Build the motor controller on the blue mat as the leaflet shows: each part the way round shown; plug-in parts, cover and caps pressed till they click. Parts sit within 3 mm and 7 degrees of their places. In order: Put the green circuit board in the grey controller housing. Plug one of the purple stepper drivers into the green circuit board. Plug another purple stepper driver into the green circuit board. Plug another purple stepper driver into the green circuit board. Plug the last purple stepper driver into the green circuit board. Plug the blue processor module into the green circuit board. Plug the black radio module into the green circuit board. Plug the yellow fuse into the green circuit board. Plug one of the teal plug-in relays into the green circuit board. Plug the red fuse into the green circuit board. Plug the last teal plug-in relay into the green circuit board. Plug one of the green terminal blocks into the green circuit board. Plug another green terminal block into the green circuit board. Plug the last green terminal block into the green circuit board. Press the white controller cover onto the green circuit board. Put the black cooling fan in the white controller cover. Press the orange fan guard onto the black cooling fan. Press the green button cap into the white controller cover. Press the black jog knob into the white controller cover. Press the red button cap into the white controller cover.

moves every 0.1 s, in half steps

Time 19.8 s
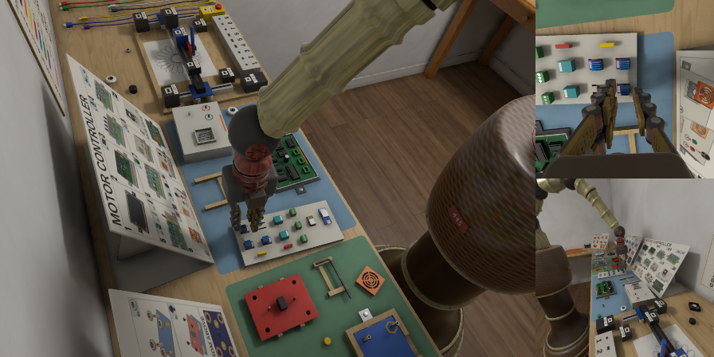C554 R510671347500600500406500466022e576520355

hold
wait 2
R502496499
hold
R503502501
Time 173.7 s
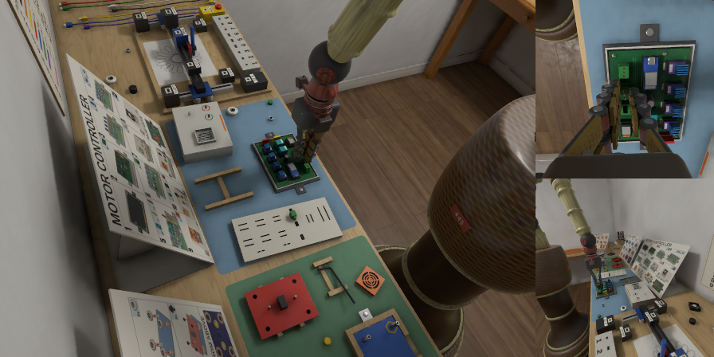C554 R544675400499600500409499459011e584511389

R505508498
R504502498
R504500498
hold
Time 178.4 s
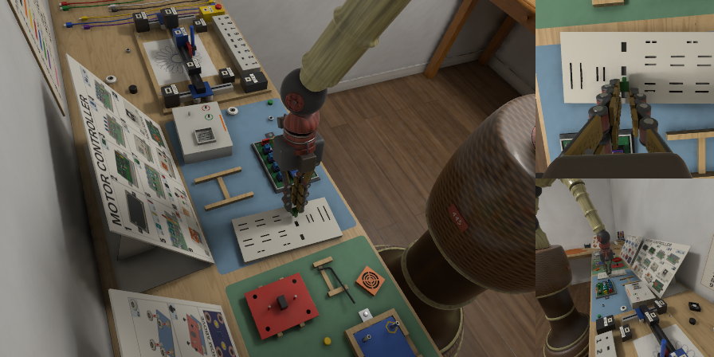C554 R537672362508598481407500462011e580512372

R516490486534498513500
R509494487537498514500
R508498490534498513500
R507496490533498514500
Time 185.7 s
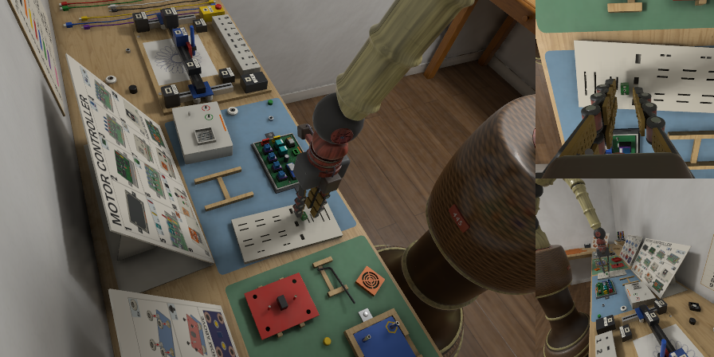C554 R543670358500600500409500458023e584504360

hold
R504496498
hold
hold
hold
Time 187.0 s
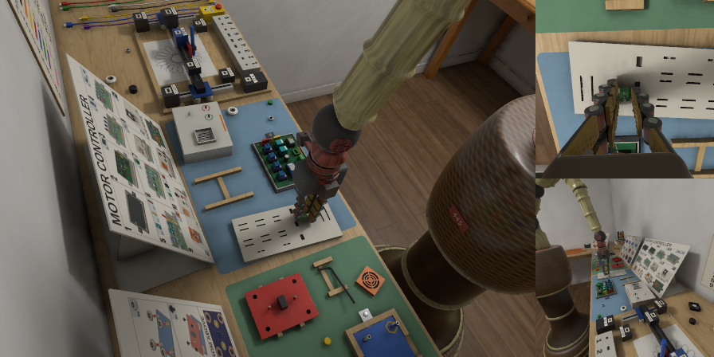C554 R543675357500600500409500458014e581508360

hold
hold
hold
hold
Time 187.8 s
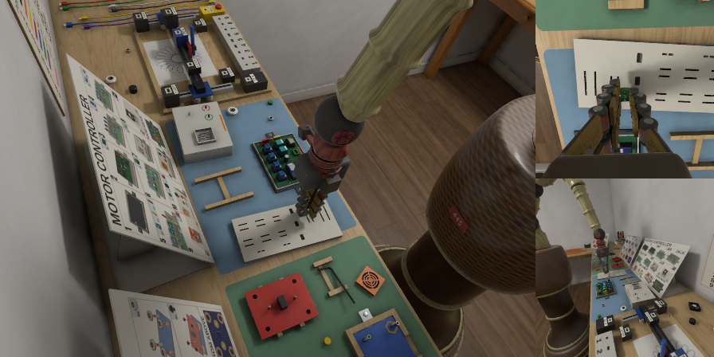C554 R543670359499600500409500458011e583505360

R498452558500502500500
R500464588
R496476607
R497488611
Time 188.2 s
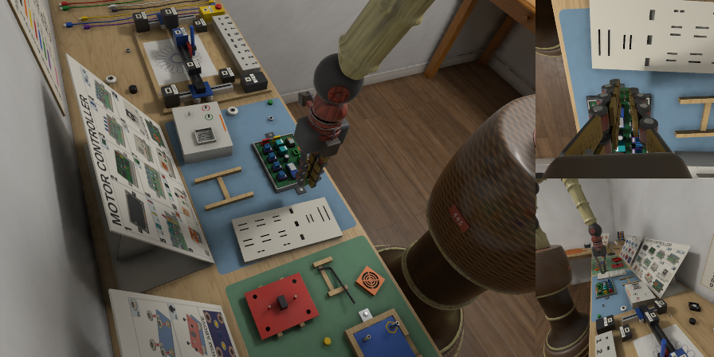C554 R543663377500600499409499458011e587500371

R496496609502502499500
R497502606
R499508599502502499500
R500516588
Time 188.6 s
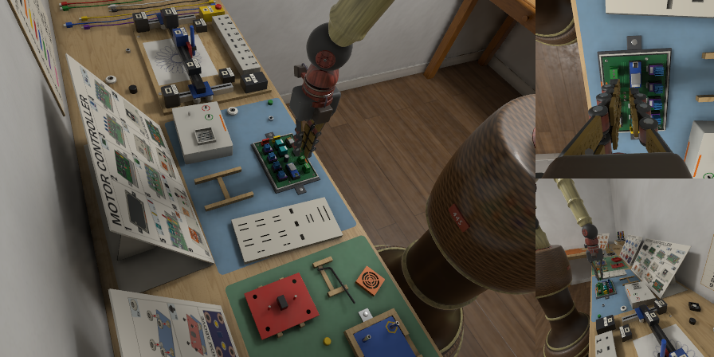C554 R542665398500600499409500460011e588502385

R502526567
R503534545
R501532522
R501524506
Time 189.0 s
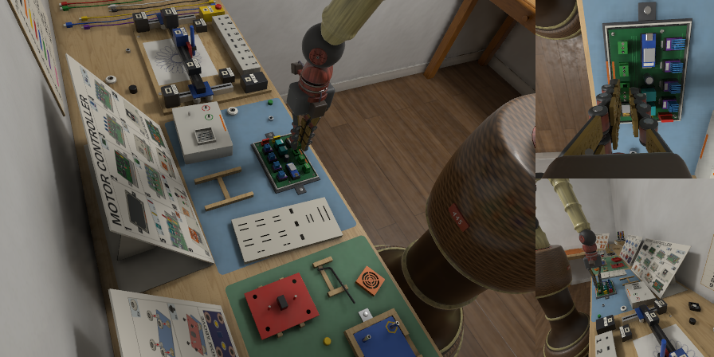C554 R541671407501600500409500460011e585508392

R502510499
R504502498
hold
hold
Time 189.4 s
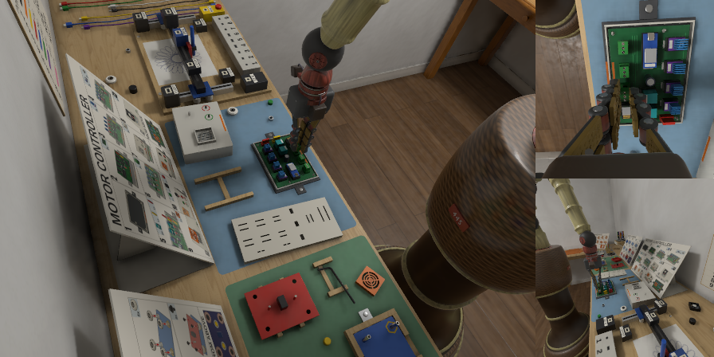C554 R541673407500600500409500460011e584509392

R502498499
R501500497500498500500
R503502497
R504504498
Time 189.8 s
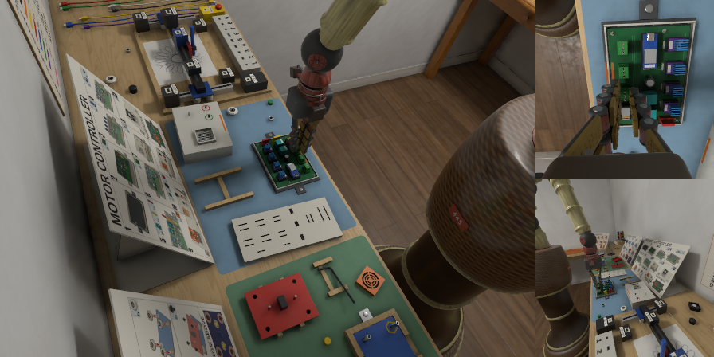C554 R541673406500600500409500459011e584509392

R504504498
R504506500
R506512499
R507516497
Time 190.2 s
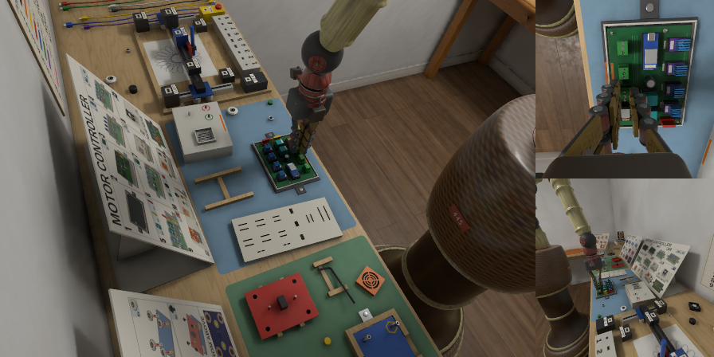C554 R541675406500600500409500459011e583510393

R509518496
R510520498
R512524497
R512530497
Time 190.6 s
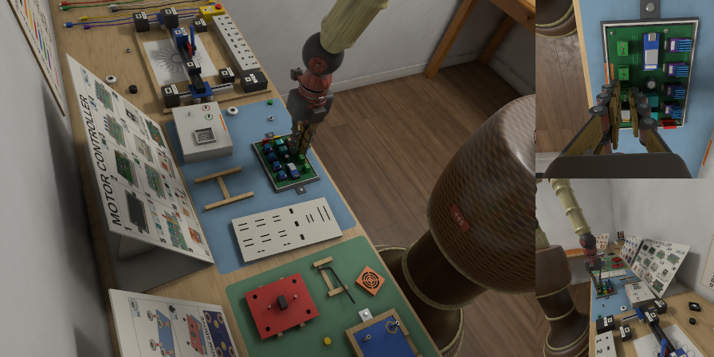C554 R541675406499600500409499459011e583511393

hold
hold
R510524498
R508514499
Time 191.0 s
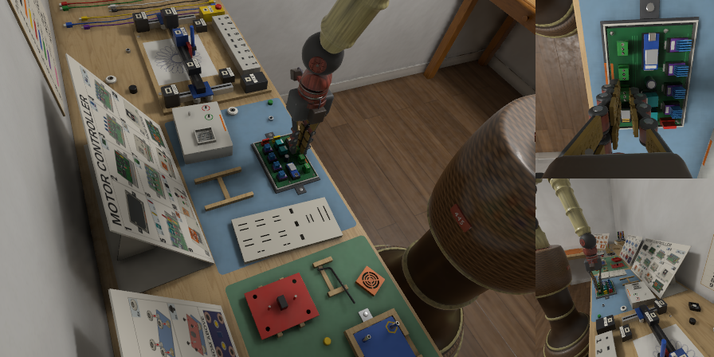C554 R541675406500600500409500459011e583511393

R505508498
R504500498
hold
hold
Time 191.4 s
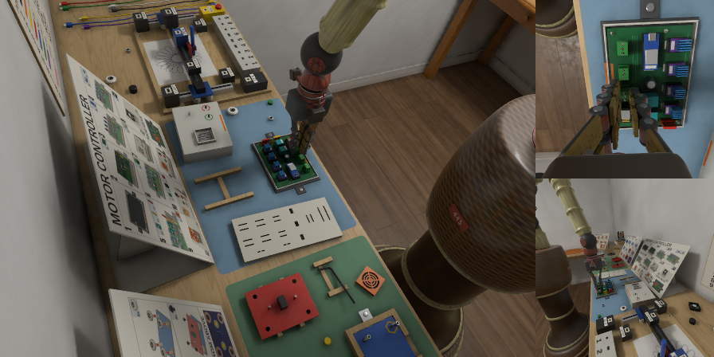C554 R541675406500600500409500459011e583511393

hold
R504500498500500500510
R504500498500500500506
hold
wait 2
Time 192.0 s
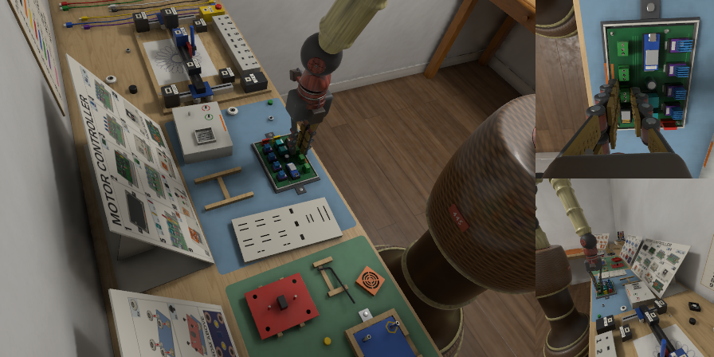C554 R541676406500600500409500459017e583511393

hold
hold
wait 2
R500478500
R490460502
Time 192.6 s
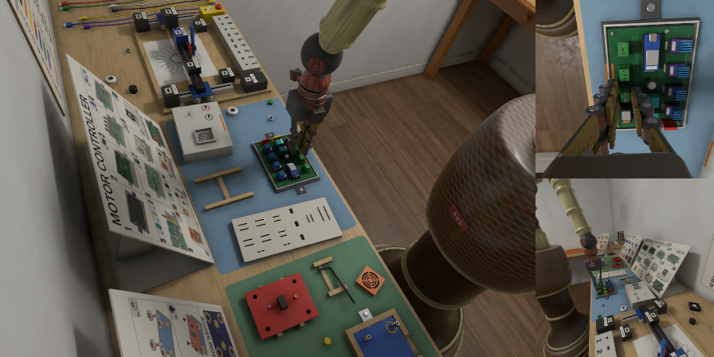C554 R541675406501600500409500459017e583510393

R459448507
R428454510500502500540
R404468515500504500540
R394484517500506500540
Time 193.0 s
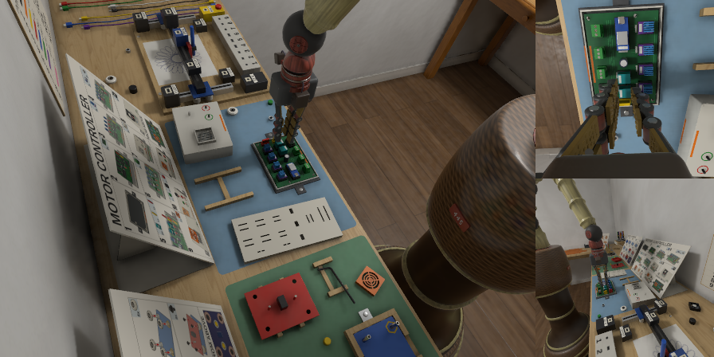C554 R528666409500600500408500460017e583509392

R392494518500506500540
R394496517501506502540
R395494516499506503540
R398494517499504503540
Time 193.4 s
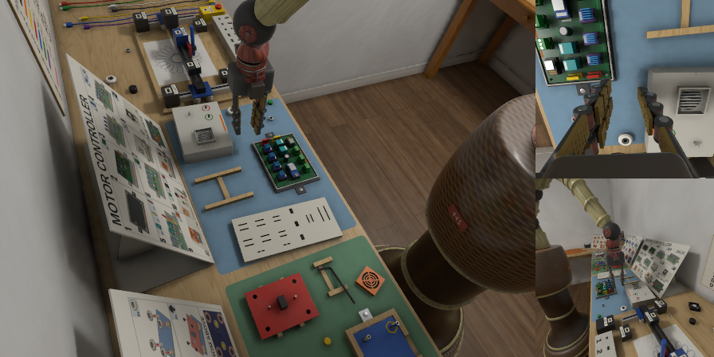C554 R505666413501600500407501464040e574520392

R402496516501504502540
R410498514501504502540
R424498512501504502540
R441500509502502504540
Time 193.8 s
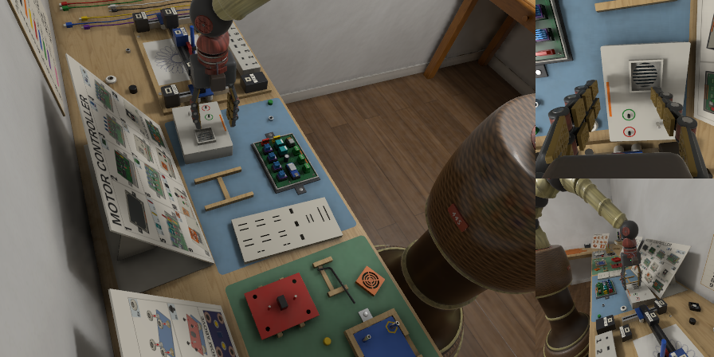C554 R486666416502600500406501467076e567534393

R463506506502500504540
R483510501499500503540
R496506500499500503539
hold
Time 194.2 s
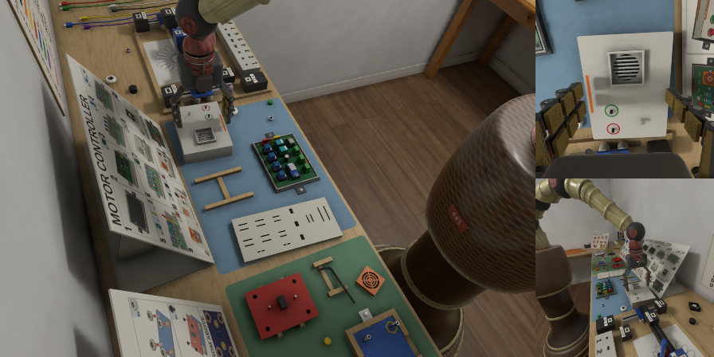C554 R480668417501600500406500467111e565540394

hold
hold
hold
hold
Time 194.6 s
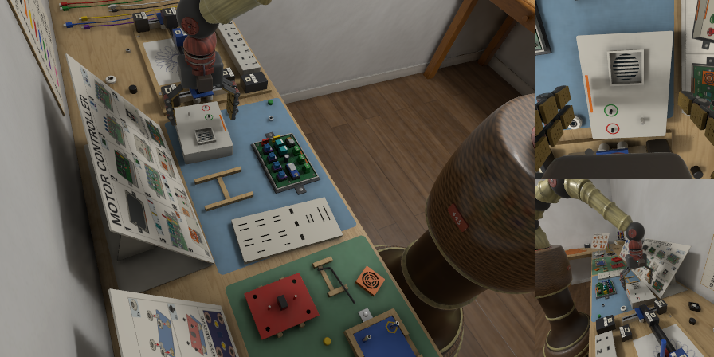C554 R480668417500600500406500467132e565540394

R499508503
R495520504
R498538501
R500546500
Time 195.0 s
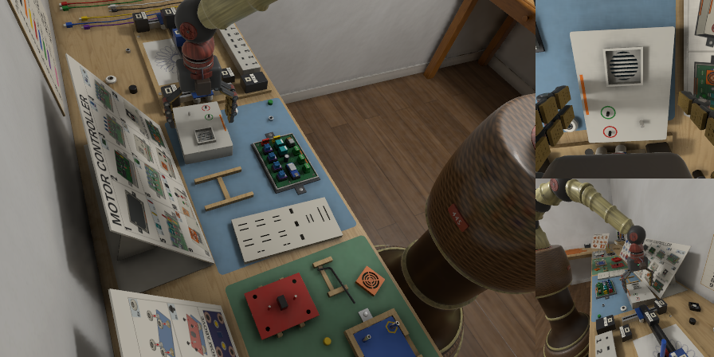C554 R479672418500600500406500467132e564545394

R504542498
R504528498500500500481
R504512498
hold
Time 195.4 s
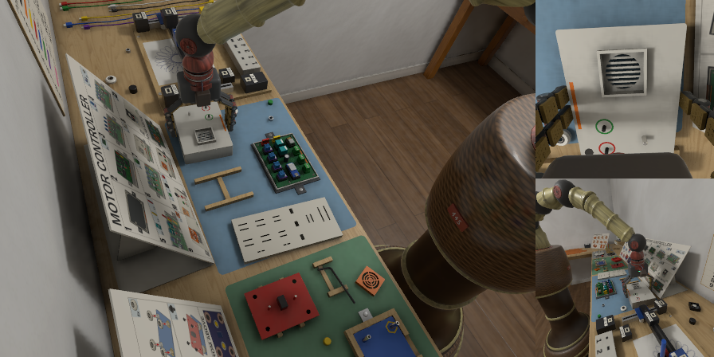C554 R479680418501600500406500467131e562550395

hold
hold
hold
hold
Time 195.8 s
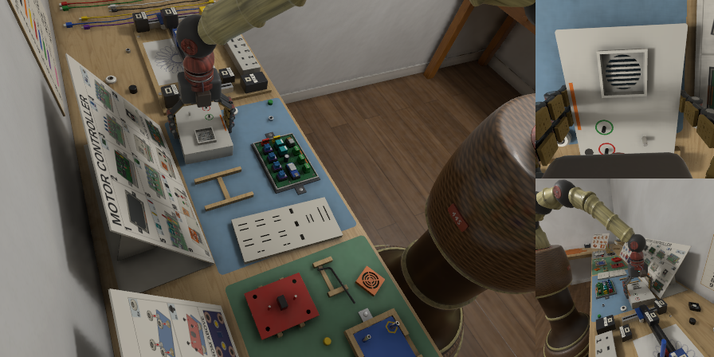C554 R479680418500600500406500467122e563550395

hold
hold
R502482499
R504464498
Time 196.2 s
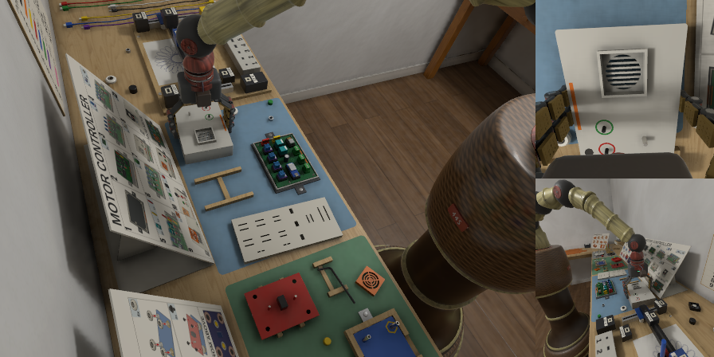C554 R479679418500600500406500467122e563550394

R509434496
R523420492
R554432483
R589462473502498499500
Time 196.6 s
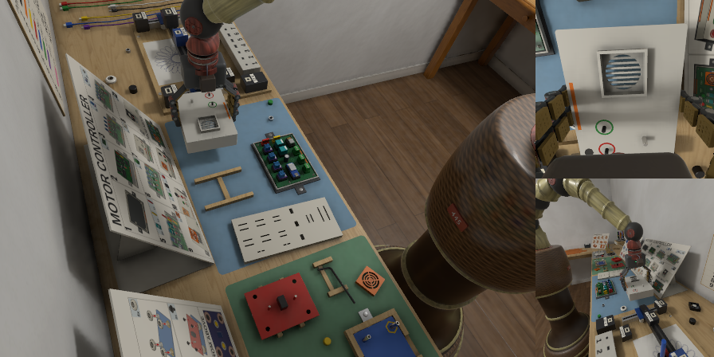C554 R483666416500600500406499467122e567535393

R610486466502496499500
R612492465499494498500
R612496465498494496500
R610498466499494498500
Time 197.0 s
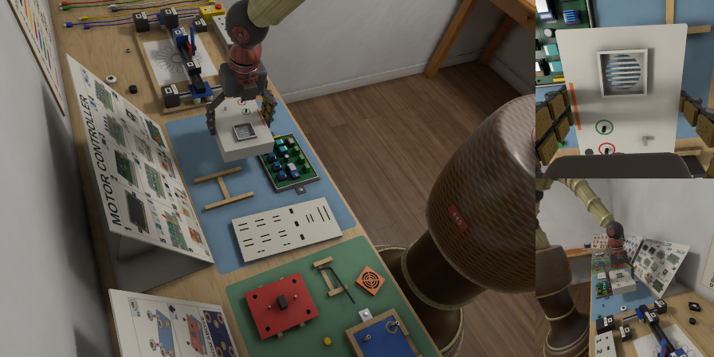C554 R506665409499600500407499463122e575518390

R610496466
R610496466501496497500
R600500468501496497500
R584508473
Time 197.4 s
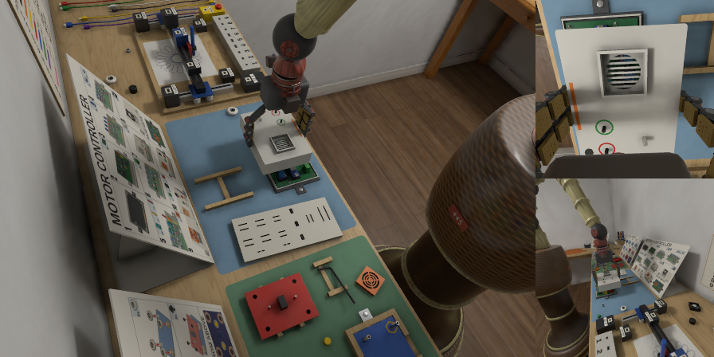C554 R528666403499600501408500460122e583508387

R554526483499498498500
R524542494
R504544498
R498530501
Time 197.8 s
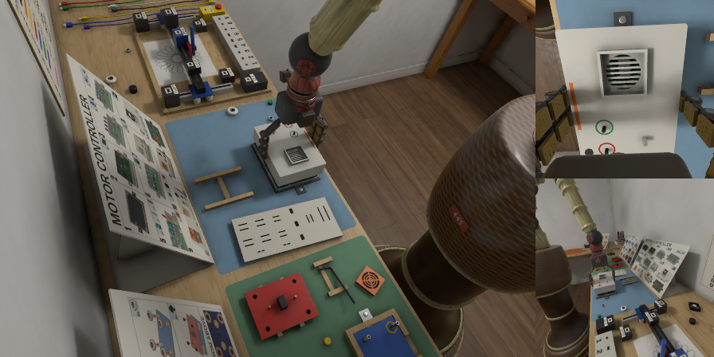C554 R534673401500600500409500460122e582512388

R502510499
hold
R505494498
hold
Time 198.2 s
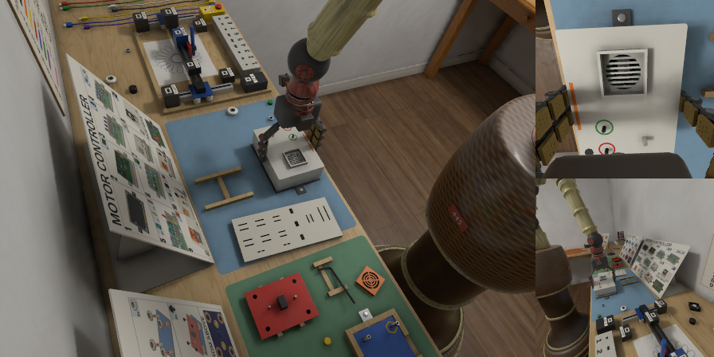C554 R535675401500600500409500460122e581513388

hold
R499502498
R499506498
R502506499
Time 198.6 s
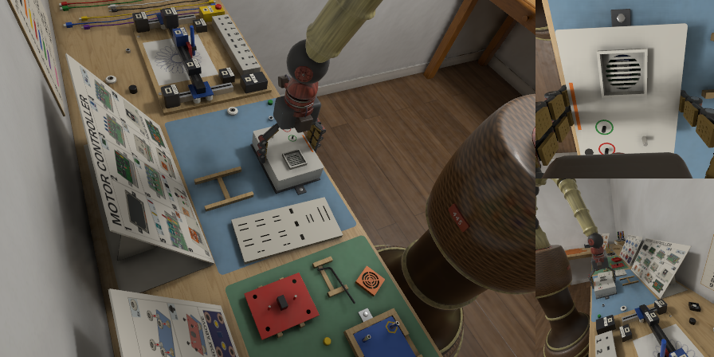C554 R534676400500600500409500460122e581514388

R504502498
R504502498
R504504498
R504508498
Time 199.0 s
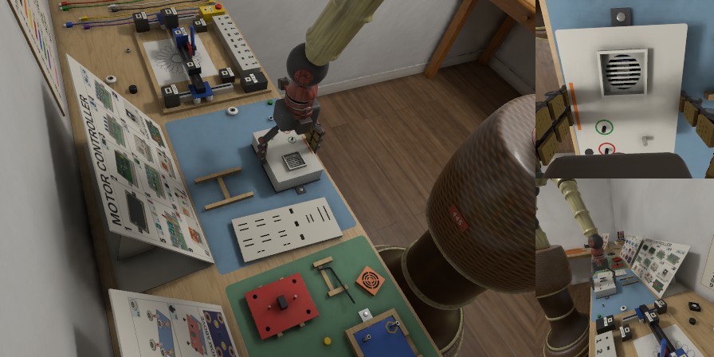C554 R534678400500600500409500459122e580515388

R505512498
R508514499
R510522498
R512528497
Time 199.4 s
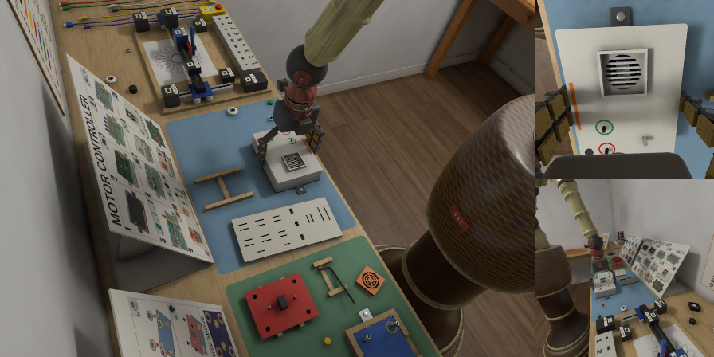C554 R534679401500600500409500459122e579516389

R514532496
R514534496
R514532496
R512524497
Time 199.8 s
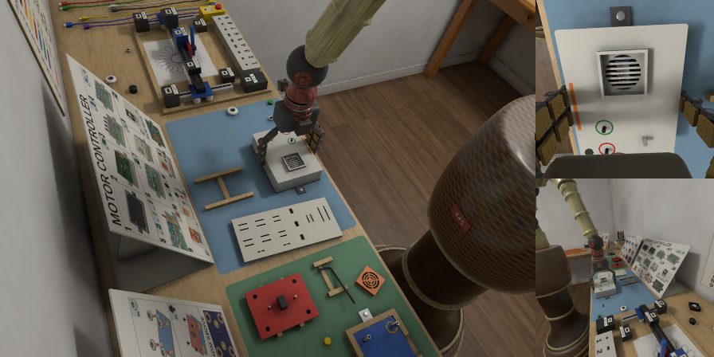C554 R534679401500600500409500459122e579517388

R509516496
R505506498
R505498498
R504494498
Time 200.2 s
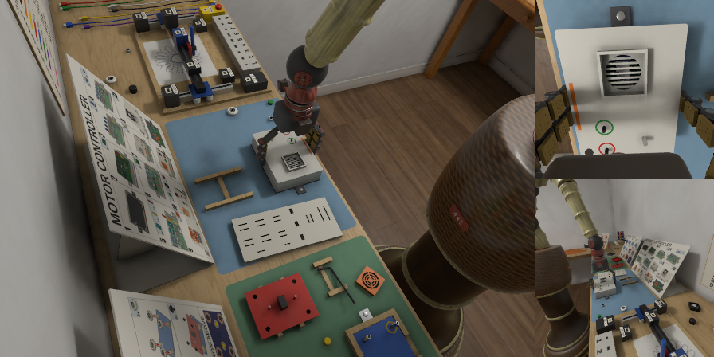C554 R534679401500600500409500459122e579516388

R504492498
hold
hold
R504492498500500500510
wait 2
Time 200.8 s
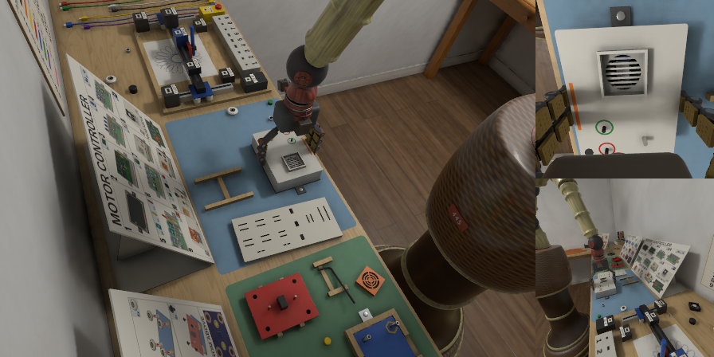C554 R534679401500600500409500459122e580515388

hold
hold
hold
hold
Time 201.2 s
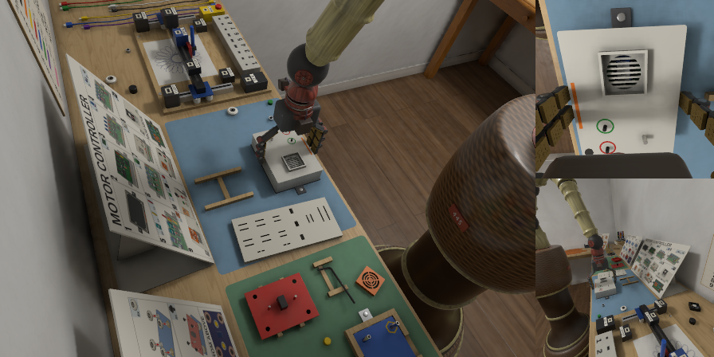C554 R534678400500600500409500459132e580515388

hold
hold
hold
hold
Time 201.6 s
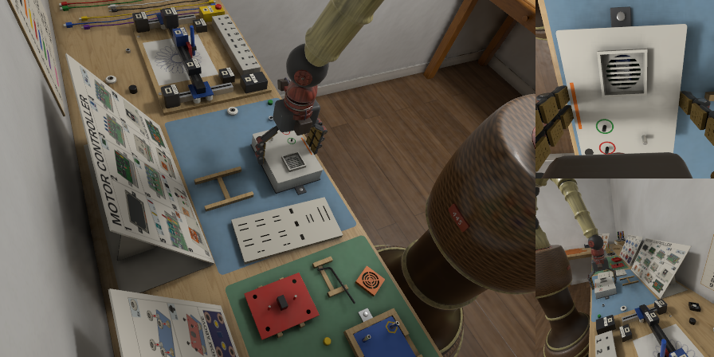C554 R534678401500600500409500459132e580515388

R504476498
R498454496500502500500
R488426492500508500500
R477410484500514500500
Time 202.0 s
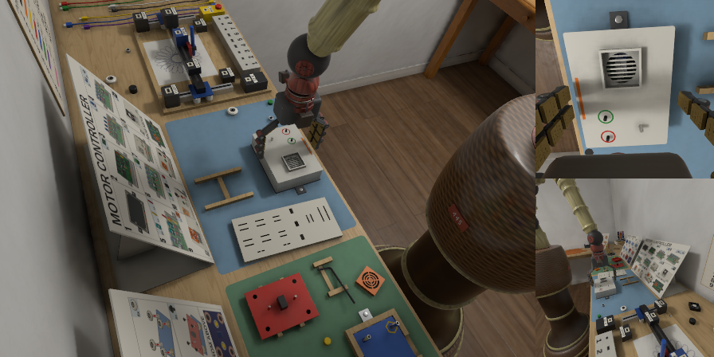C554 R533671400500600500408500462132e583510387

R454412470500518500500
R433428458499520498460
R416456450499522498460
R406476448498522501460
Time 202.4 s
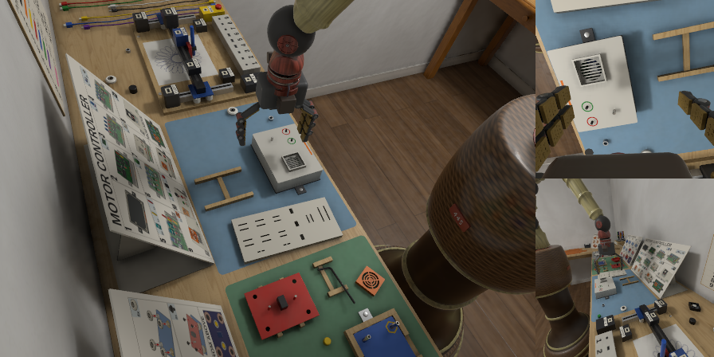C554 R520656393500600501403500475132e584504380

R411492448498520501500
R420494453498516501500
R435494459499512503460
R448494466499510503460
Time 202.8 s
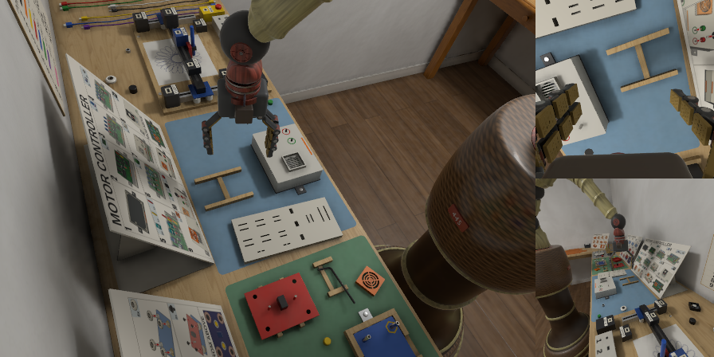C554 R503655383501600500401501488112e577511375

R463496475499506503460
R475498483499502503460
R490496492501500502460
R498494496501500502467
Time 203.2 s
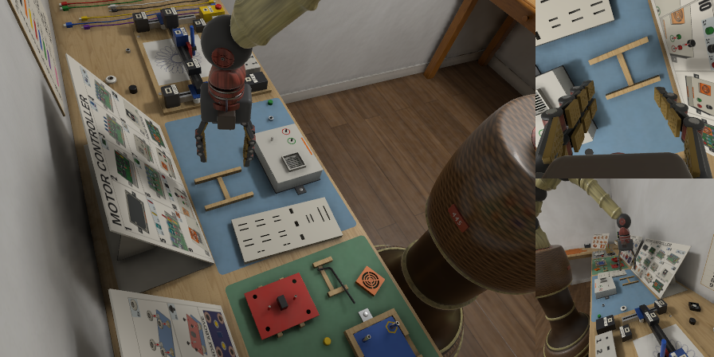C554 R497655380500600500400500490075e574515373

Re484504498
hold
hold
hold
